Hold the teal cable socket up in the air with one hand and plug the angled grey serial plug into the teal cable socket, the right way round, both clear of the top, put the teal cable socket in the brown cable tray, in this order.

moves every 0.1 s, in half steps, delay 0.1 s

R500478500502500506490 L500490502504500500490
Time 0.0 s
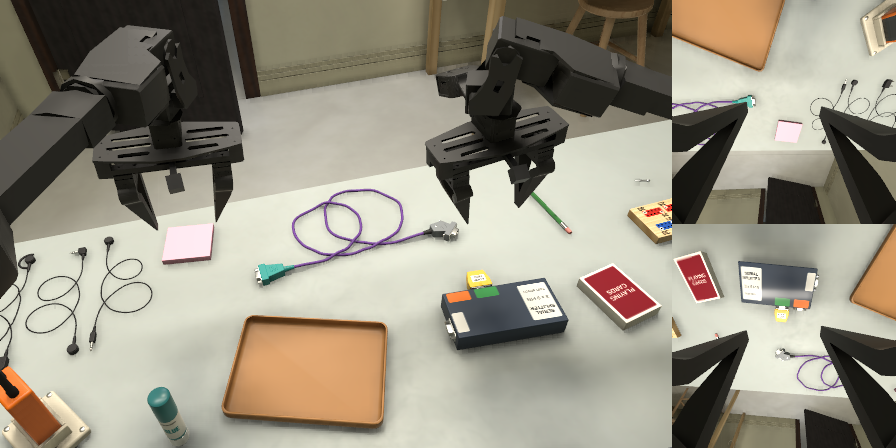C543 R539617379502600500403501477066 L451611374500600499403499477066

R500478506502496508500 L500498504504506498500
R502480516504492510500 L502508508502516496500
R502482530506486514500 L504520514502528494500
R504484542506482518500 L504530518502538494500
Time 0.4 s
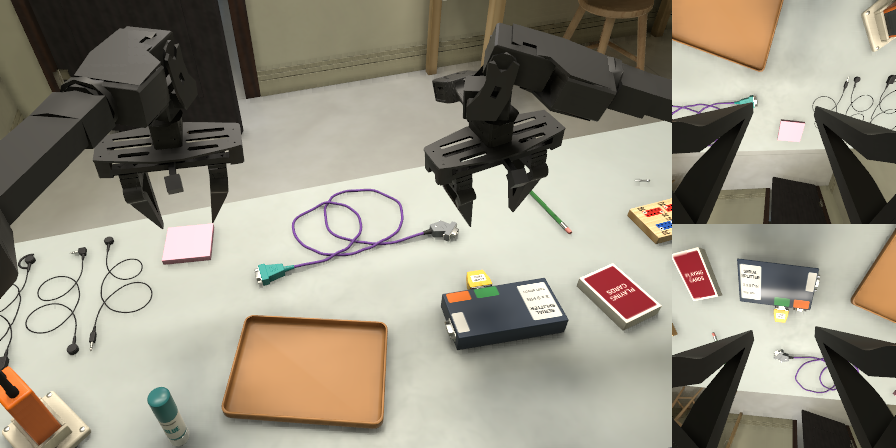C543 R539619379502600500404502474056 L451612375501600499401500483056

R502486548508478520500 L504536522504542492500
R501490550508478520500 L504536524504544492500
R501492550510476520500 L504536524506544490500
R500492548510476520500 L504536524506546492500
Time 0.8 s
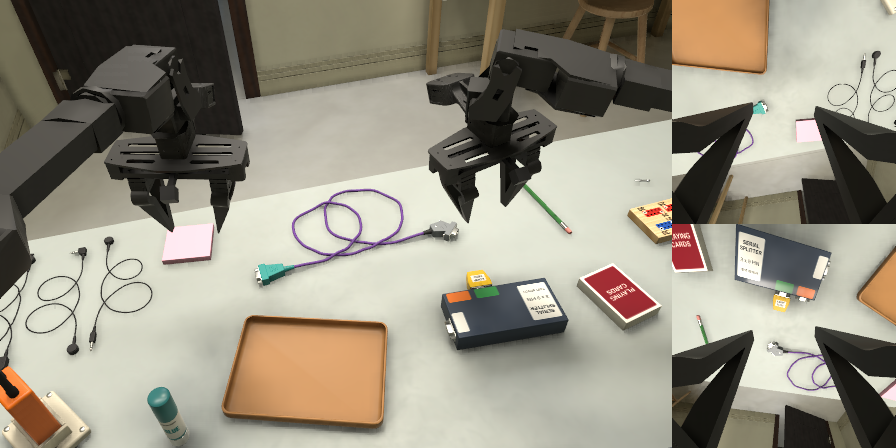C543 R539623386496600502408497461056 L452618378504600499400504508056

R500492548512476520500 L504536526506546492500
R500490548512476518500 L504536526508546492500
R498490548512476518500 L504536526508546492500
R498490548514476518500 L504536526508544492500
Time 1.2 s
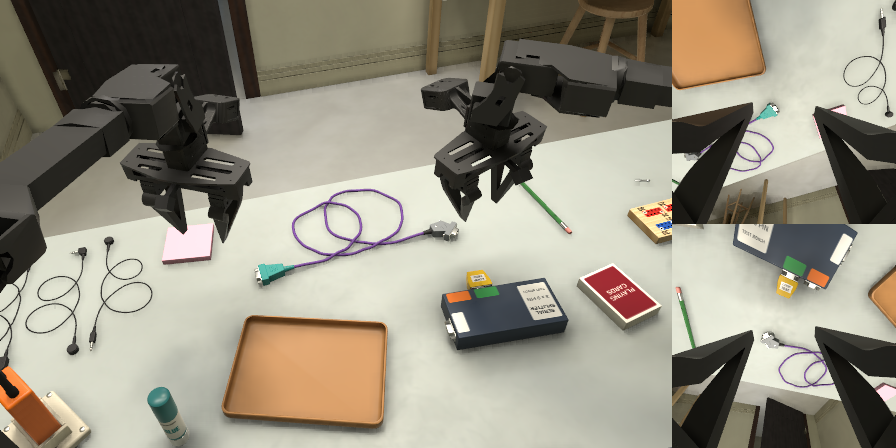C543 R539628394490599505415494448056 L453624382509600500407508536056

R498492548514478518500 L504536526510544492500
R498492548514478518500 L504538526510544492500
R498496548514478516500 L504540526512544492500
R498500548516476516500 L504542526512544494500
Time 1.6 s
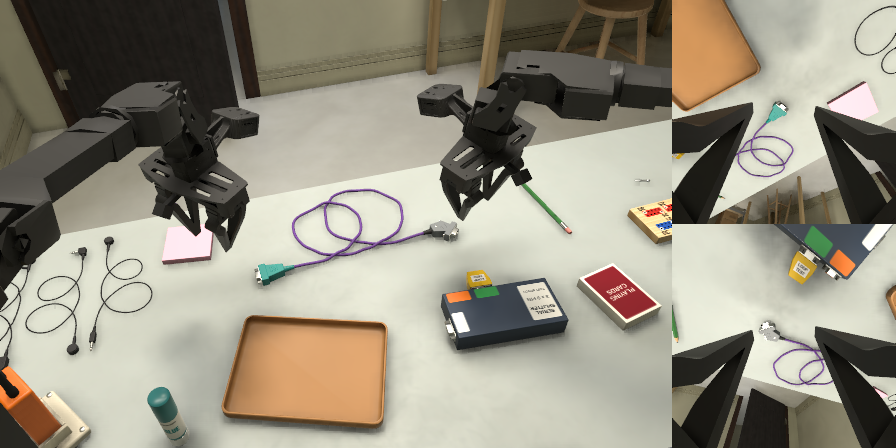C543 R539634401484598509423493436056 L454630386513599502420510560056

R496510548516476514500 L504544526512544494500
R496522546516476512500 L504548526512544494500
R496530544514478510500 L504552526512544494500
R496542542514478510500 L504558524514544494500
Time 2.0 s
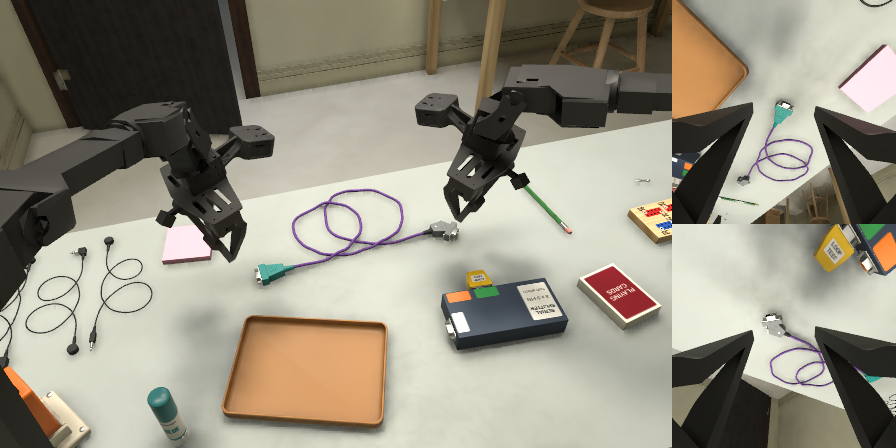C543 R539640408478597513434495425056 L455638390517598503440508580056

R496550538514478508500 L504564522514542496500
R496554536514480508500 L504566520514538498500
R498544530512482506500 L502560518512532498500
R498532524510486506500 L502548516510526498500
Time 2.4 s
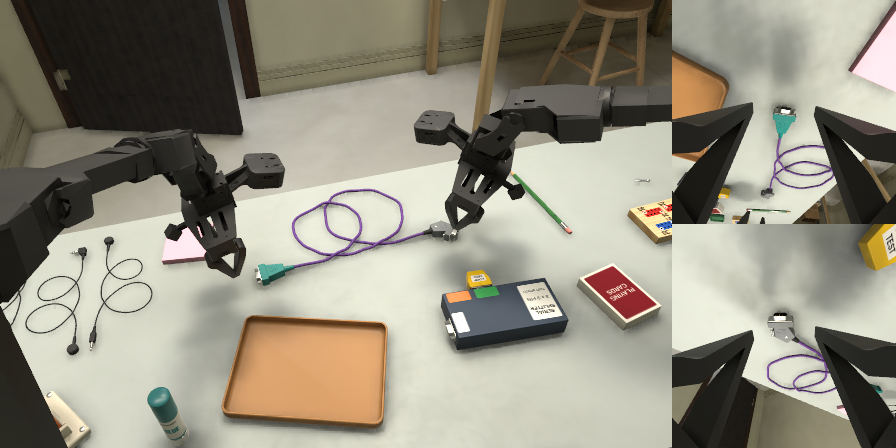C543 R539649413473595516444498417056 L456649393520598505462503592056

R498518518508490504500 L500532512508516498500
R498506512
hold
L500500502502500500500
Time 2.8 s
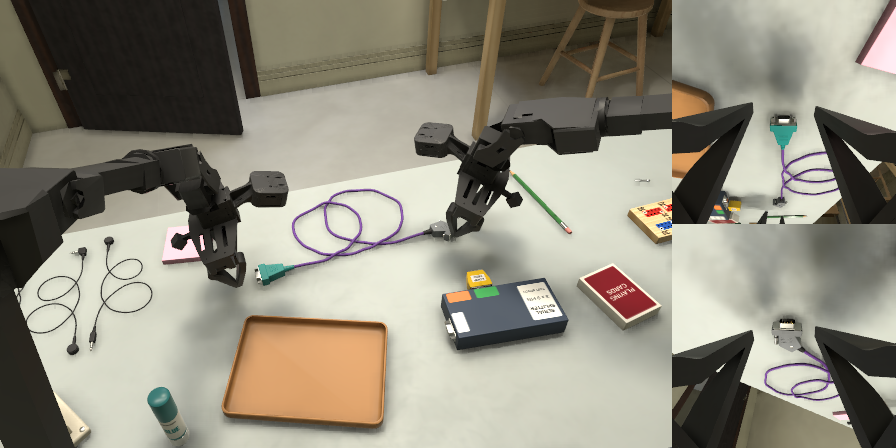C543 R539654415472594518448501414056 L456654394521597507471500596056

hold
L500498502
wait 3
R488486510502502506500 L512494508496500508500
R480480514502506510500 L526490514492500518500
R468476518500508514500 L544486524488500530500
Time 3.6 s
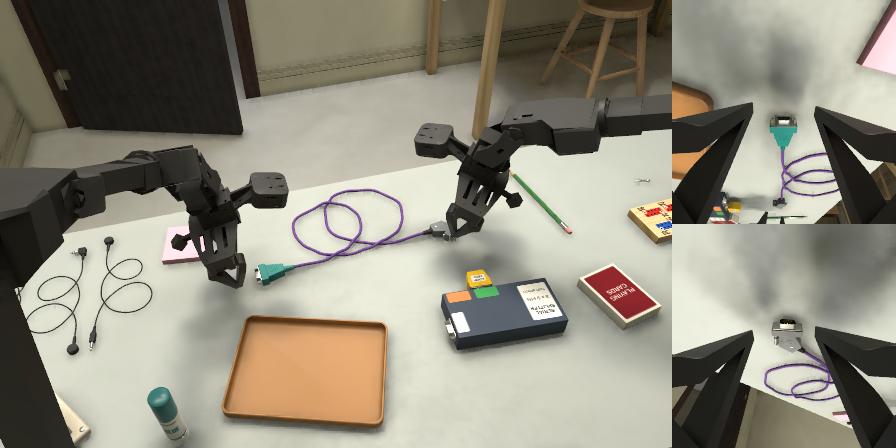C543 R539654415472594518448501414056 L456655394520598506471500596056

R460470522500510516500 L556482527488502538500
R458476524500510516500 L558488529490500544500
R462482524498512516500 L556492527492500546500
R468488520 L546498526494500540500
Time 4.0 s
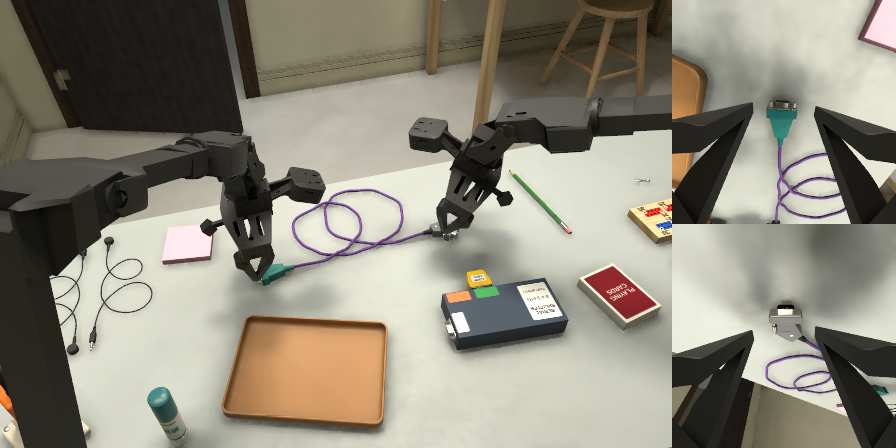C543 R535653417468593518445497417056 L463654396502600497468503595056

R474488516500508512500 L534498522496500530500
R482486512 L520496518500500518500
hold
hold
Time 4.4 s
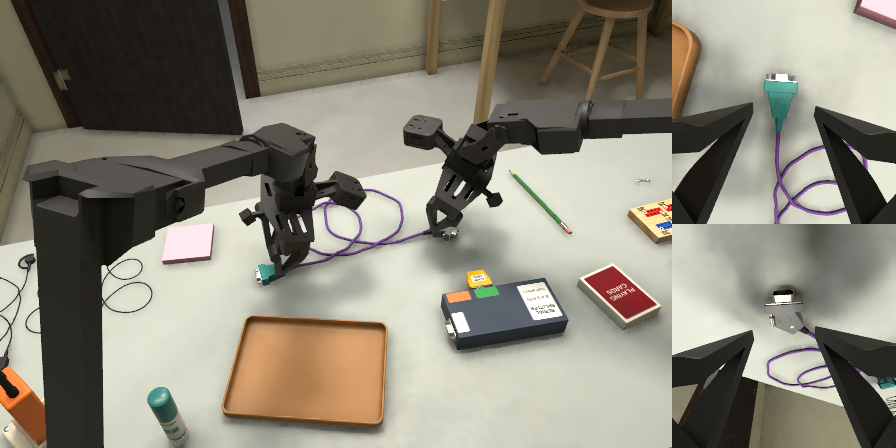C543 R532654419465592519441494419056 L469656398483598493467501595056

hold
R490482506
hold
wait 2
R492492504500500504500 L502498504502500500500
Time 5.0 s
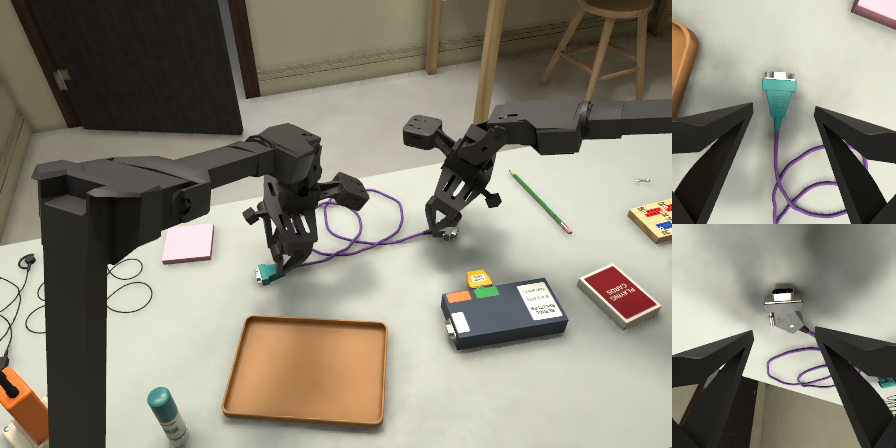C543 R532654419465592519441494419056 L470656399481598493468500595056

R494504502500500502500 L502508500
R494514500500498502500 L502518496500502500500
R494516500500498502500 L500524494
R496510500 L502518494
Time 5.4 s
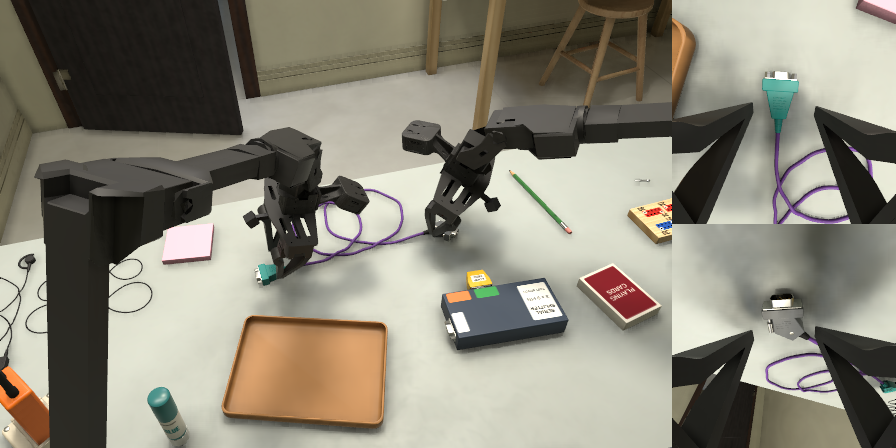C543 R532657419465592518442494419056 L470658398481598493468501595056

R496502500
L502500500
hold
R496490500500500502460 L502496502500500500460
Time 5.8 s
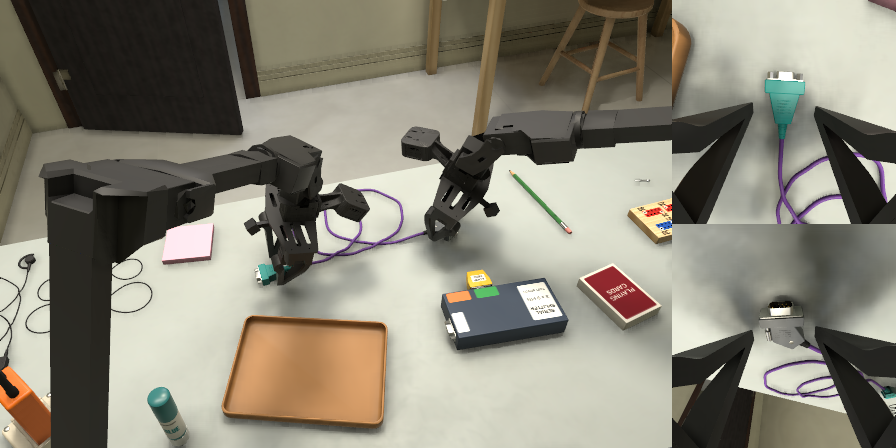C543 R532659419466592518442494419056 L470660397481598492468501595056

R496490500500500502460 L502496502500500500460
R496490502500500502460 L502496502502500500460
L502492504502500500460
hold
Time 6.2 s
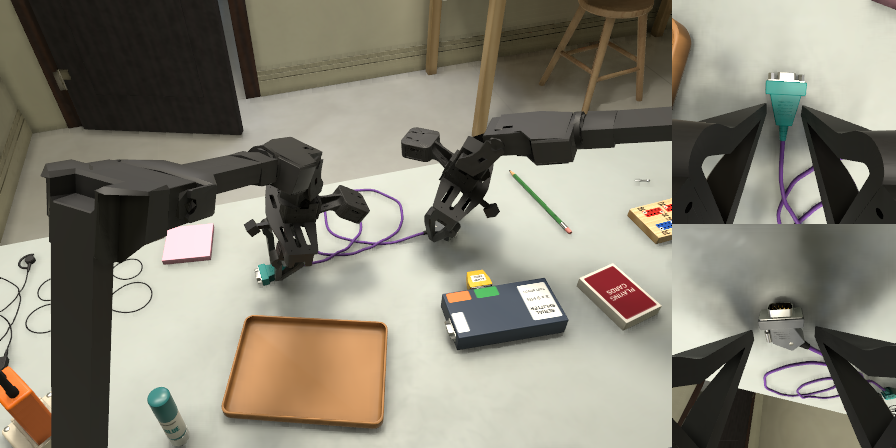C543 R532660419466592517442494419056 L469661397481598492468502595028

R494486502
R494486502502500504460
R494486502502500504463
hold
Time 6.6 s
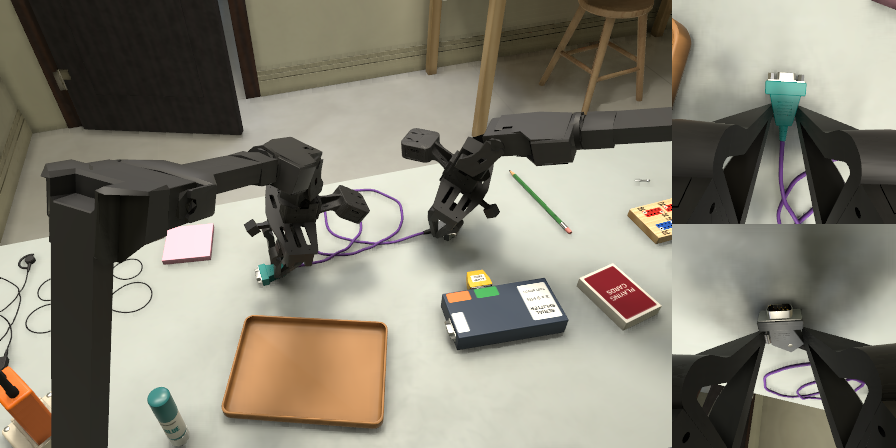C543 R532660419466592517442493419033 L469661397481598491468502595021

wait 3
R492460500494506506500 L512470508508498496500
R490434496488514508500 L520446512512494492500
R488408492480524512500 L532420516516490486500
R486388492476530514500 L540396520522488484500
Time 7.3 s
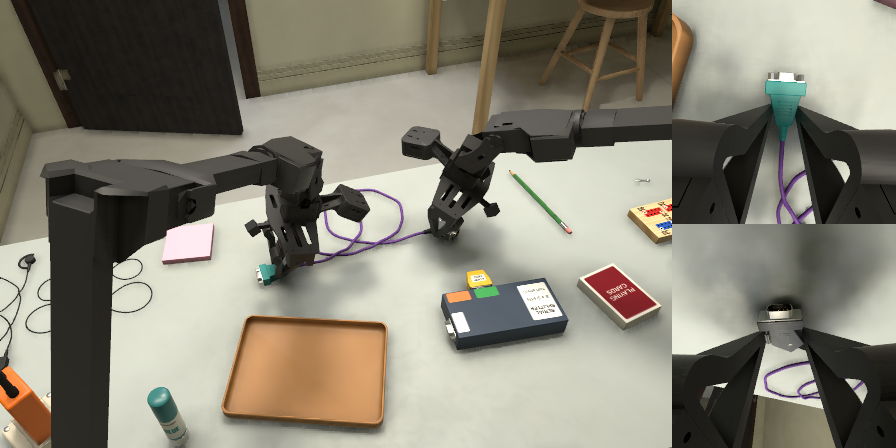C543 R532658418467593514438490422033 L470660397482598492466502594021

R488376490472534514500 L544388520524488482500
R490374488470534514500 L544390516522488482500
R494390486466532510500 L544396512522488480500
R494408486464530508500 L544398512522486480500
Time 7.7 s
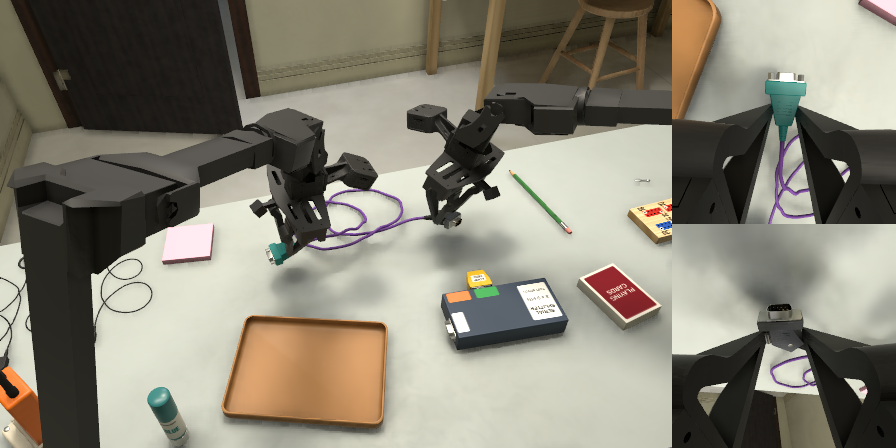C543 R532649415467594504425476438033 L476648398490599498460498591021

R496422488464530506500 L544398510522486480500
R498436490462530504500 L544400510522486478500
R500448488462528502500 L544400508522486478500
R500454488462526502500 L544400506522486478500
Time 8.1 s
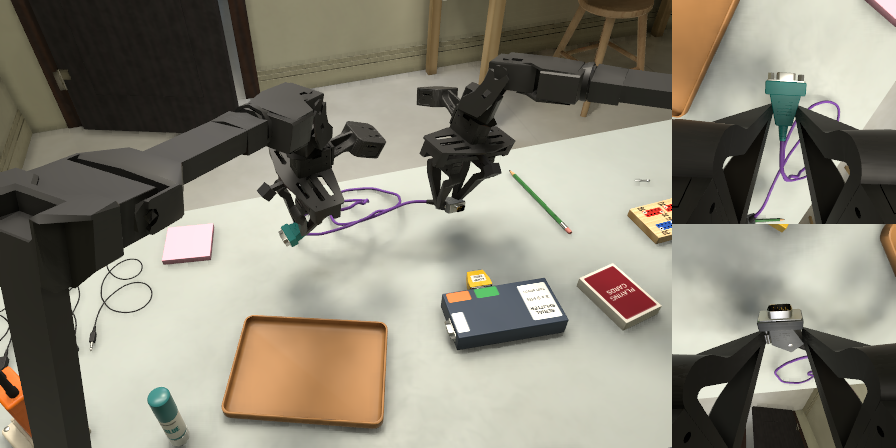C543 R532640412465593489416464459033 L482638398499600505452495587021

R498452490462526502500 L544400506522486478500
R498452492460526502500 L544400504522486478500
R498454494460526502500 L542402504522486476500
R500456494460526500500 L540404502522486476500
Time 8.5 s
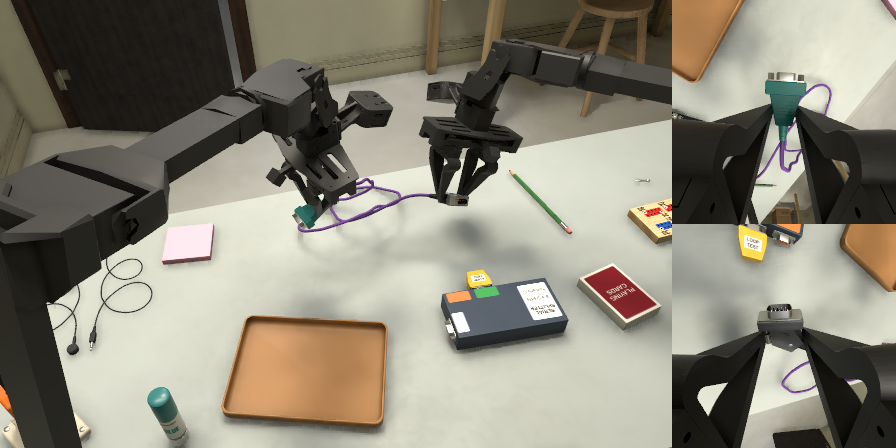C543 R533636410464590474411459481033 L488628398508599511444495582021

R500456494460526500500 L540406502522486476500
R500458494460524500500 L542406500520486476500
R500458494460524500500 L544404498520488474500
R500460494458524500500 L544404498520488474500
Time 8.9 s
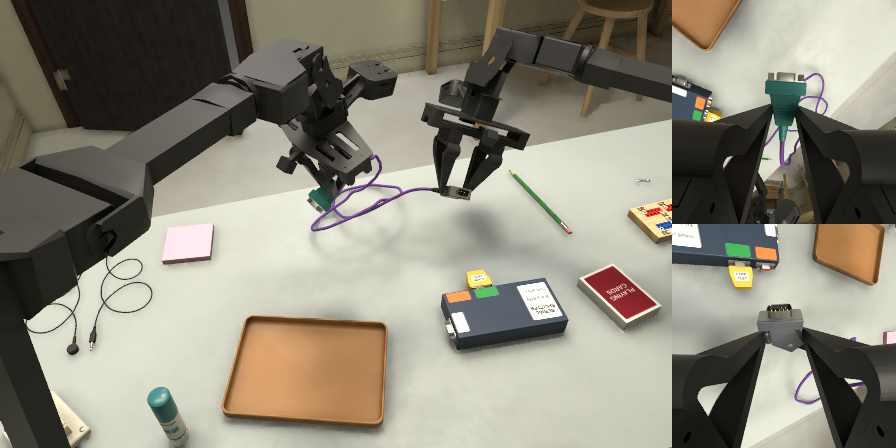C543 R533632409461583460409459504033 L493619397516597518436496577021

R500460494458524500500 L542402498518488474500
R500460494458522500500 L540404498518488474500
R500464494458520498500 L540404496518488472500
R502464494456520498500 L540406496518488472500
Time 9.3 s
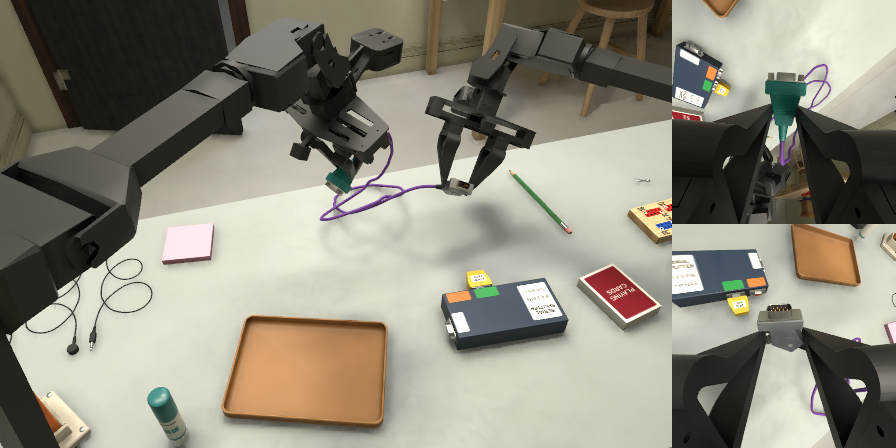C543 R534629407457573447410466526033 L499610396526594524431500572021

R502466492456520498500 L540408498516488472500
R502466492456518498500 L538410498516488472500
R502470492454518496500 L536412498514488470500
R502470490454516496500 L536414496514490470500
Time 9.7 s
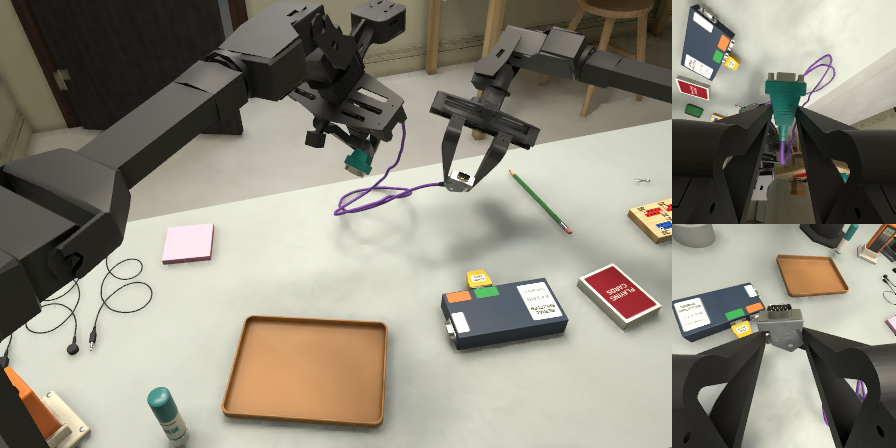C543 R534626406452559435413477544033 L505602396535589530426507567021

R500468490452514496500 L534414496514490470500
R500466490452514496500 L534418496514490470500
R498466490452512496500 L532426498512490470500
R498466488452512498500 L530436498510492470500
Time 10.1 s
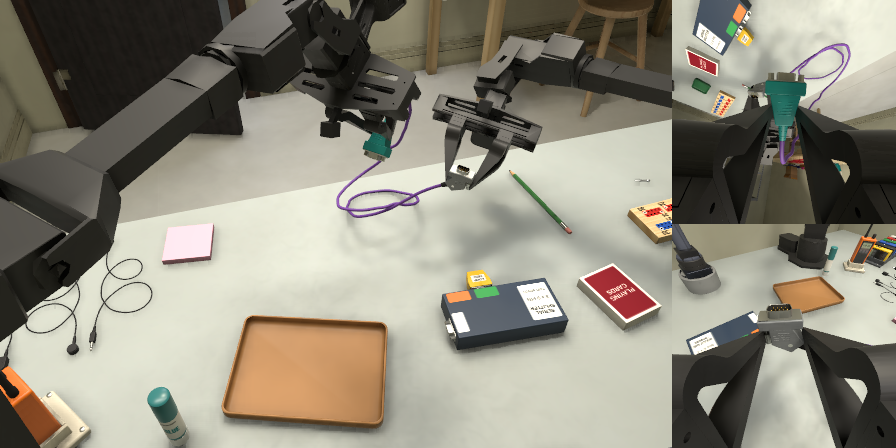C543 R534623405448543426417494555033 L510595396544583534423515562021

R496468486452510498500 L528446500510492470500
R494468484452508500500 L526456500508490472500
R490470480450506501500 L522468502508490472500
R488472478450504501500 L520476504508488472500
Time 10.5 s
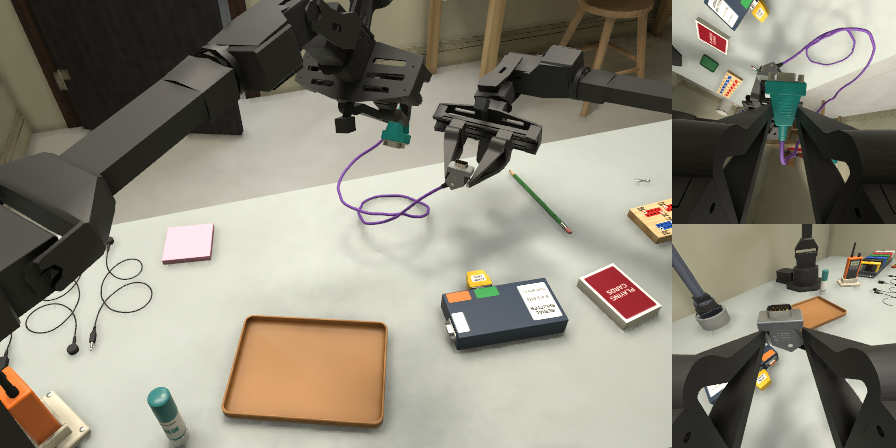C543 R534620402445524420420512559033 L514592397553576538422525558021

R484472474450502501500 L520480506508488472500
R482474470450502501500 L520482506508488472500
R480474468452502500500 L520484506506488474500
R482476472458502500500 L518484506506488476500
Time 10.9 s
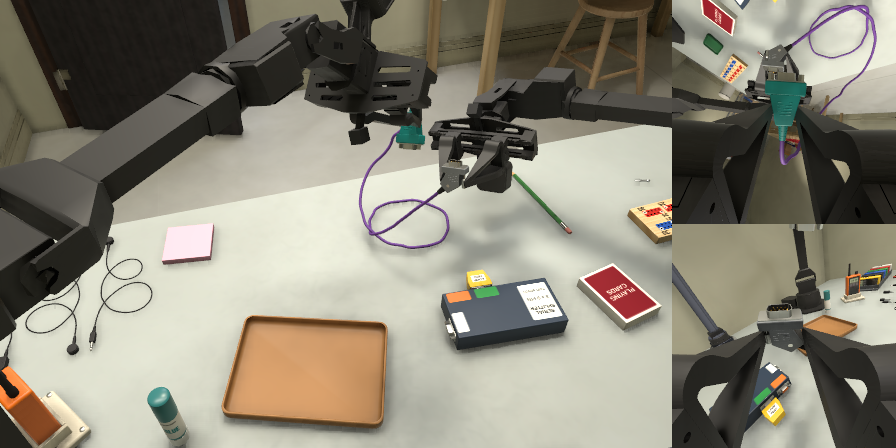C543 R531618399443502418422529555033 L518594398560568542423535553021

R486478478464502500500 L514486506506490480500
R490480486472502500500 L512488504504492486500
R494482492 L508486502504494490500
hold
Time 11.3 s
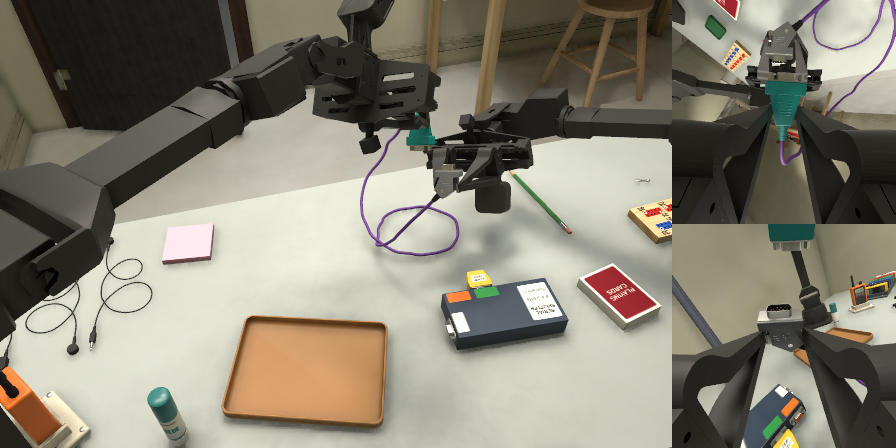C543 R529617396442488420423540550033 L520595400563563546423541549021

R498484498496500504500
hold
hold
hold
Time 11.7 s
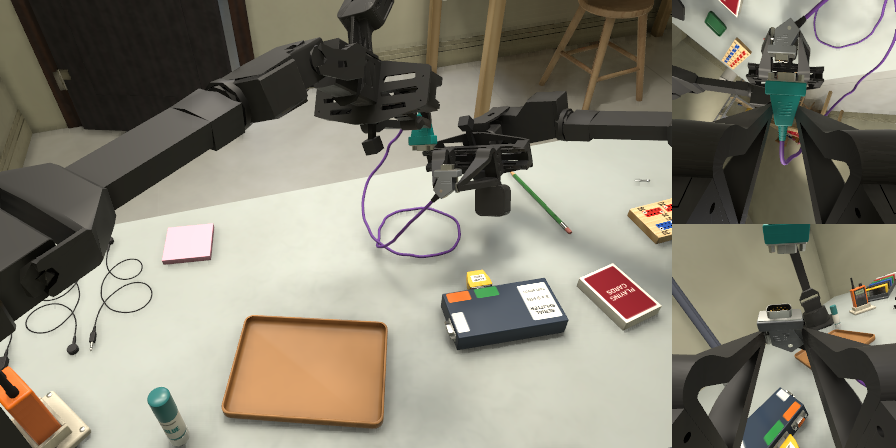C543 R529617395442486420423541549033 L520595400563562546423542548021

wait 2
R494470492498502506500 L500478498
R486456486496506510500 L500474498506500496500
R478446478492510512500
R474436470492512514500
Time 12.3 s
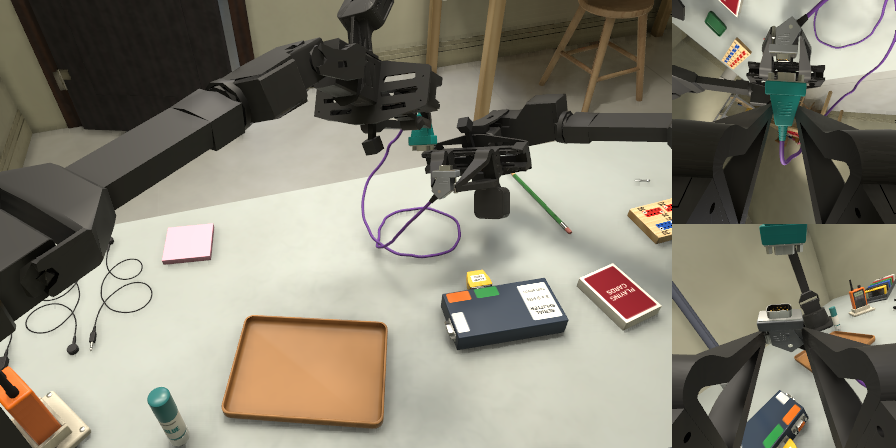C543 R528617395440484422424542549033 L520595400563562546423542548021

R472426466490514516500
R472424468490516514500
R474424476490516512500
R478424484490514510500
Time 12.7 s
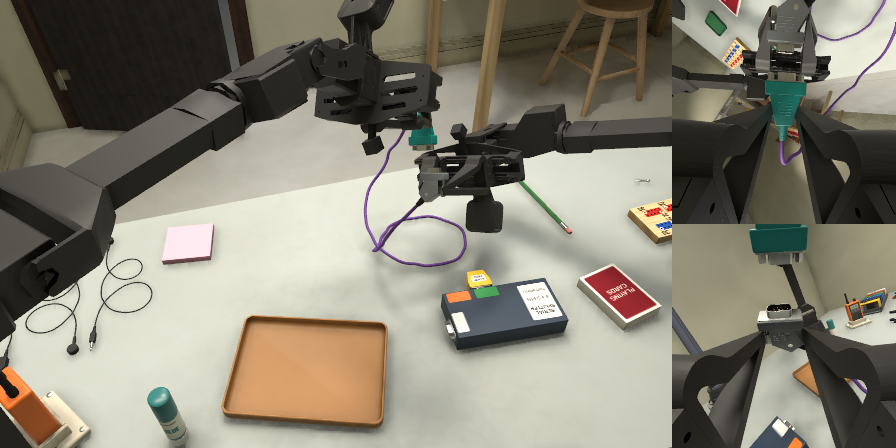C543 R523614390435476428426543552033 L520595400563562546423542548021

R488424496
R496426504500506510500
hold
hold
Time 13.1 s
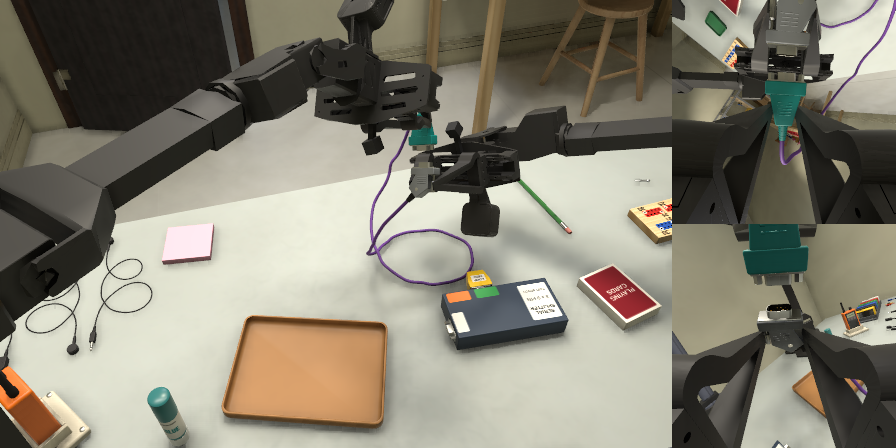C543 R520611389432473432429546553033 L520595400563562546423542548021

hold
hold
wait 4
R504436504510500510500
R502432506514498506500
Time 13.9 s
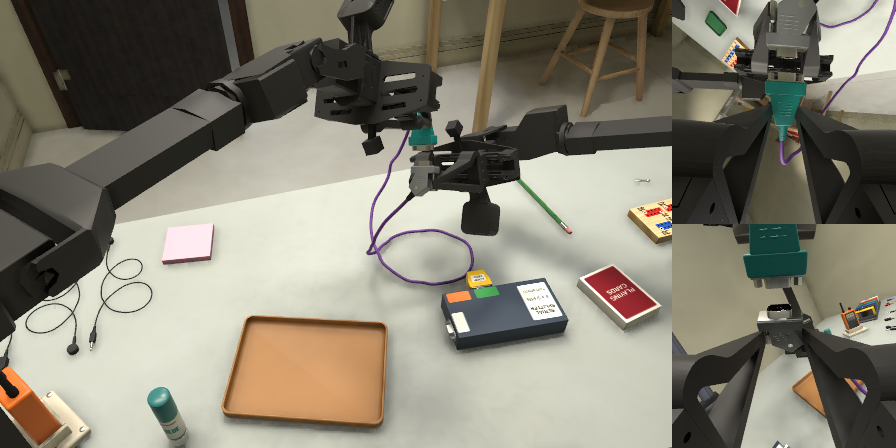C543 R520611390432473432429546553033 L520595400563562546423542548021

R502432508516496504500
R502434508518498502500
R502438506
R504444502512500506500
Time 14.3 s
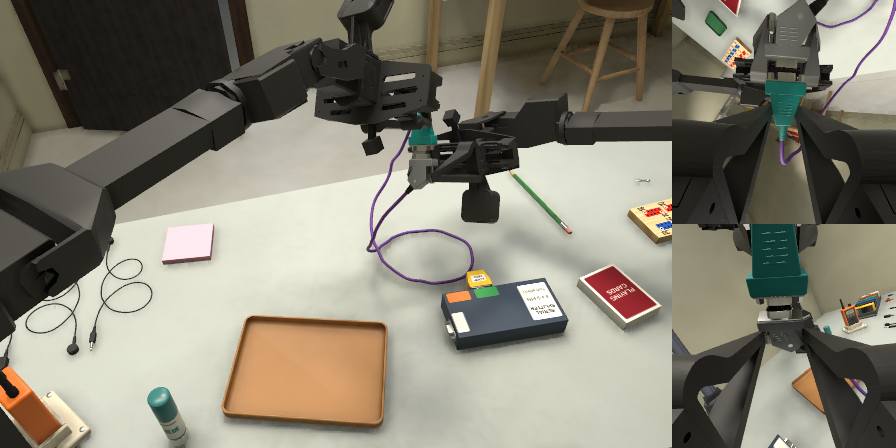C543 R520608391433479429429546554033 L520595400563562546423542548021

R504442500
hold
hold
hold
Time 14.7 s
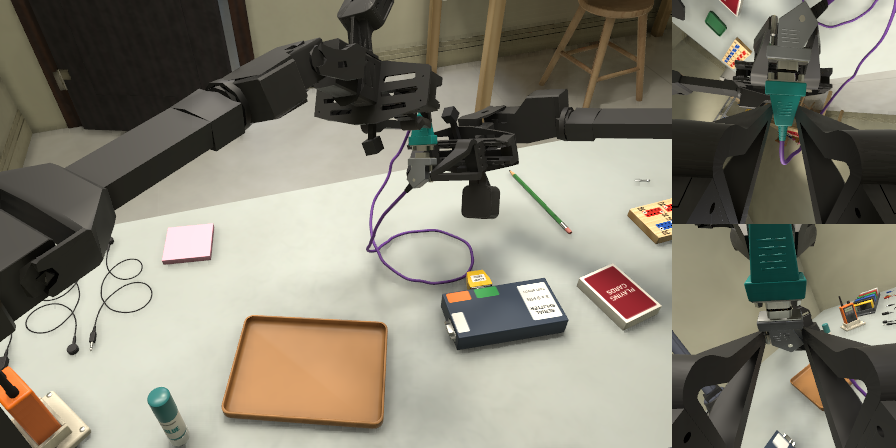C543 R519608391433481428429545554033 L520595400563562546423542548021

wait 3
R506446500
R508444502504500510500
hold
R510444502
hold
L500474498
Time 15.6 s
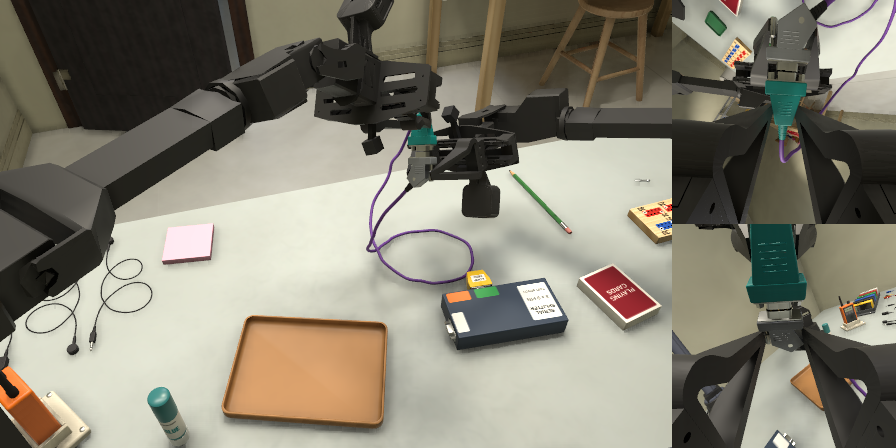C543 R519608391433481428429545554033 L520595400563562547423542548021

hold
hold
R510448502
R512452502504500508500
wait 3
R510448506504500510500
R512446506
R510446508 L498474500
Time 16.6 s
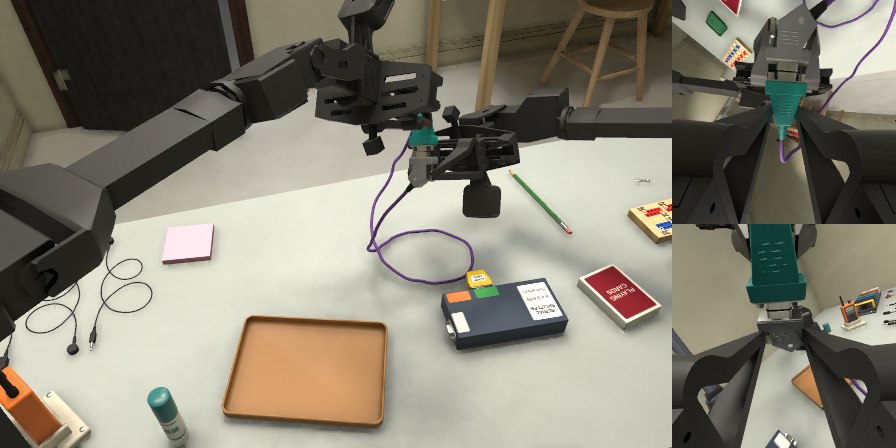C543 R520608391433481428429546554033 L521595400563562546423542548021

R510446508
hold
hold
R506462512504502510500
R506474514502502508500
R504478514
R504478514502502506500
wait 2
R506474524502504506500 L500478498504502498500
